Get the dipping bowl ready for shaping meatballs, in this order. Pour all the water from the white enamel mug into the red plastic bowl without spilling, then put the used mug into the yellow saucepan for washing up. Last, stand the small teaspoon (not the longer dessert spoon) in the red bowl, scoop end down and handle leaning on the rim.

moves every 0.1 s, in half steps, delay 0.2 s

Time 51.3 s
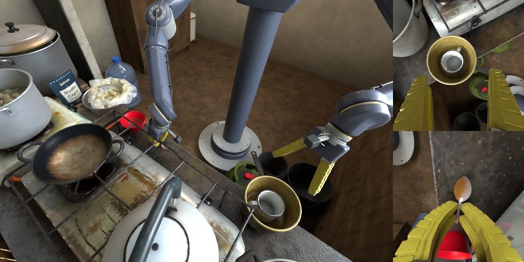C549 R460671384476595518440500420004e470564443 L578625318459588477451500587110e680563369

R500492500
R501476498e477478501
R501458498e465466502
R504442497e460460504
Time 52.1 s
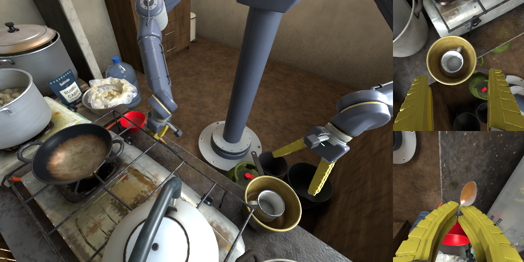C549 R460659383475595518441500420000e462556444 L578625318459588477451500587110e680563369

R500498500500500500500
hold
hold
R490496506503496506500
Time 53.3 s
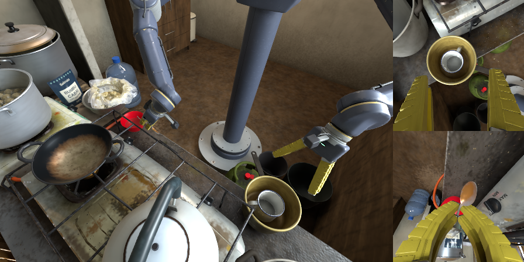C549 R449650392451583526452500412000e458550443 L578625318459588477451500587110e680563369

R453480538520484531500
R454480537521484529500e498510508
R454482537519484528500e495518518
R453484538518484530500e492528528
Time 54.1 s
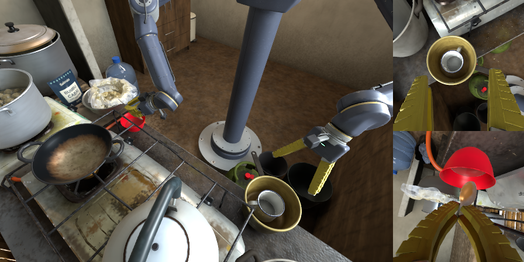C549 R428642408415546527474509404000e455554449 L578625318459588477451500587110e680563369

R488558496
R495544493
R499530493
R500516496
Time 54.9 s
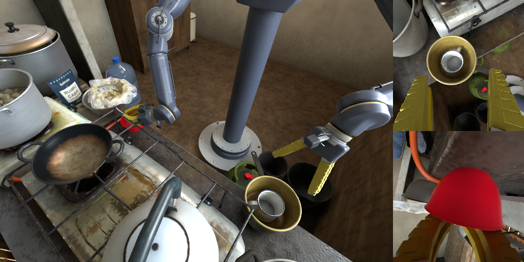C549 R422656409410536525478512403000e467570450 L578625318459588477451500587110e680563369

hold
hold
hold
hold
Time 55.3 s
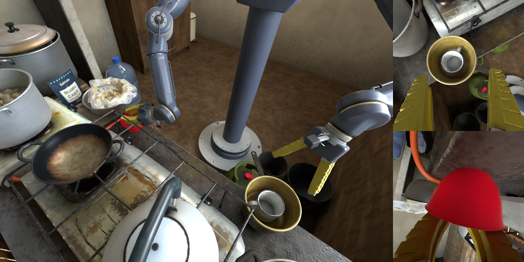C549 R422656409410536525478512403021e467569450 L578625318459588477451500587110e680563369

R512486499
R523472499
R537456499
R546446504500502500525
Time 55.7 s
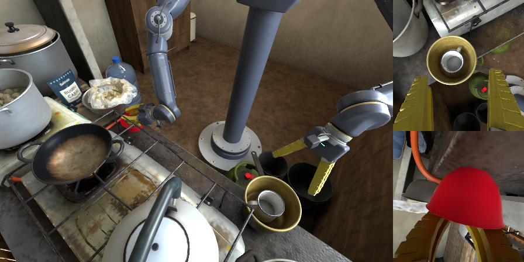C549 R423655409410536525478512403021e466569450 L578625318459588477451500587110e680563369

R553438515e465462502
R558436531501502503540e465458502
R555440545501502503540e468458501
R548448550502502501540
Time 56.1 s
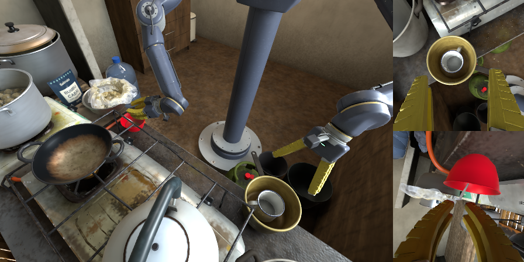C549 R433644410410537524479511403021e459562451 L578625318459588477451500587110e680563369

R536462544502502501540
R526474532502502501540
R513488518504504502540
R503496506504504502540
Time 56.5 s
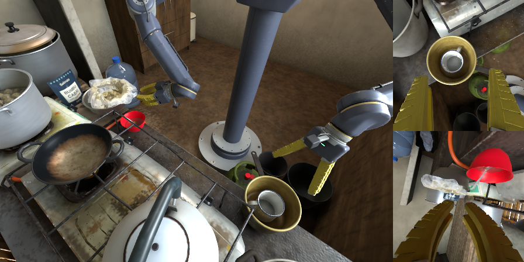C549 R443633420410537523480511403025e452552451 L578625318459588477451500587110e680563369

R502500501502502501540
R500500500500502500540
R500500500500500500540
R500500500500500500540
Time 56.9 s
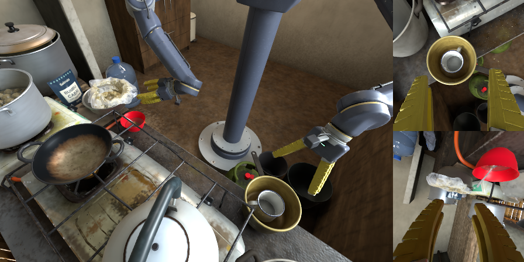C549 R445631422410536525478512403062e452549449 L578625318459588477451500587110e680563369

R499500502500500500529
hold
R500500500
hold
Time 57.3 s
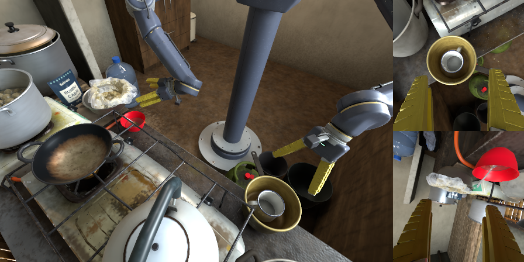C549 R445631422410537525478512403107e452549449 L578625318459588477451500587110e680563369

hold
hold
hold
hold
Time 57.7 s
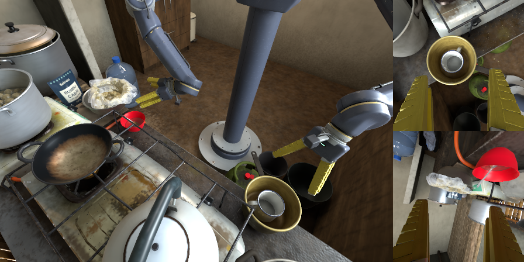C549 R445631422410537525478512403110e452549449 L578625318459588477451500587110e680563369

hold
hold
hold
hold
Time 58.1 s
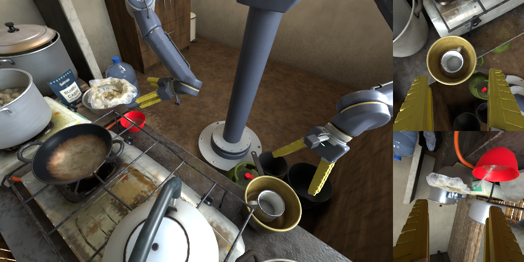C549 R445631422410537525478512403110e452549449 L578625318459588477451500587110e680563369

hold
hold
hold
hold
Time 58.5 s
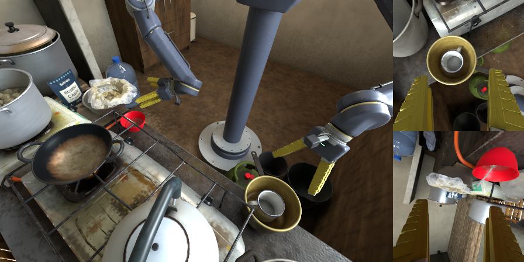C549 R445631422410537525478512403110e452549449 L578625318459588477451500587110e680563369

hold
hold
hold
hold
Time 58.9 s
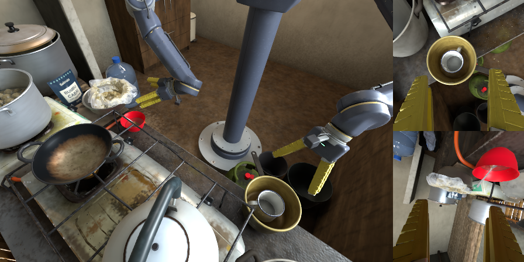C549 R445631422410537525478512403110e452549449 L578625318459588477451500587110e680563369

done
